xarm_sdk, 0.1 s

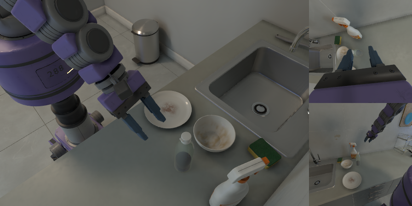R 620 -20 1121, 60 11 -79, -7 -98 -19, 48. Camera 824 -214 1556, -43 45 -78, 76 65 -4
arm.set_servo_cartesian([619.8, -19.9, 1120.8, -166.9, -35.3, -12.0])
arm.set_gripper_position(431)

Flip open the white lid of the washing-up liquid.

arm.set_servo_cartesian([622.2, 18.9, 1090.6, -160.5, -29.2, -13.9])
